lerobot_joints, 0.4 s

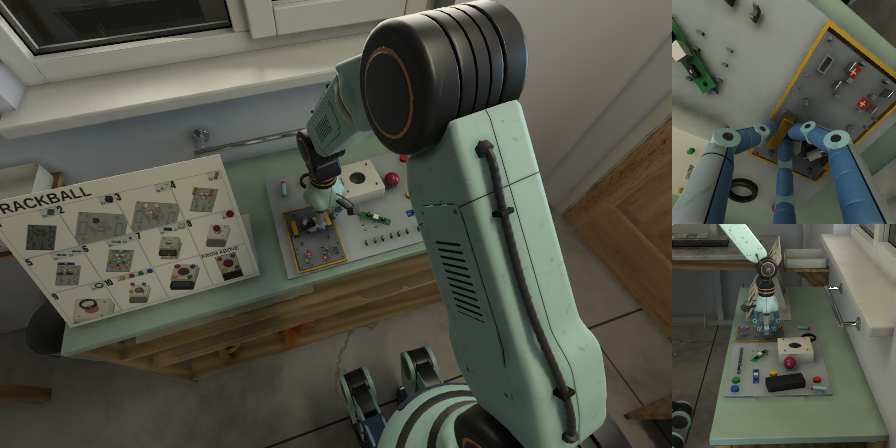R joints -9 34 99 -3 36 -79, 477 84 39, -1 0 -100, -1 100 0, 13, tips 0 -17 147, 11 8 145, -11 8 145. Torso joints 172. Base. Head -17 57. Camera 46 189 698, 52 -16 -84, -30 -95 0
{"j1.pos": -9.5, "j2.pos": 33.7, "j3.pos": 99.5, "j4.pos": -3.3, "j5.pos": 36.4, "j6.pos": -78.5, "grip.pos": 9, "thumb_x.pos": 0.0, "thumb_y.pos": -16.6, "thumb_z.pos": 146.6, "index_x.pos": 10.6, "index_y.pos": 7.7, "index_z.pos": 145.1, "middle_x.pos": -10.6, "middle_y.pos": 7.7, "middle_z.pos": 145.3, "t1.pos": 171.7, "forward.pos": 0.0, "left.pos": 0.0, "turn_left.pos": 0.0, "pan.pos": -17.3, "tilt.pos": 57.2}

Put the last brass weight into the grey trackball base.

{"j1.pos": -9.5, "j2.pos": 34.0, "j3.pos": 99.9, "j4.pos": -3.4, "j5.pos": 35.7, "j6.pos": -78.4, "grip.pos": 0, "thumb_x.pos": 0.0, "thumb_y.pos": -11.5, "thumb_z.pos": 144.4, "index_x.pos": 8.4, "index_y.pos": 4.5, "index_z.pos": 143.6, "middle_x.pos": -8.3, "middle_y.pos": 4.4, "middle_z.pos": 143.7, "t1.pos": 171.8, "forward.pos": 0.0, "left.pos": 0.0, "turn_left.pos": 0.0, "pan.pos": -17.3, "tilt.pos": 57.2}
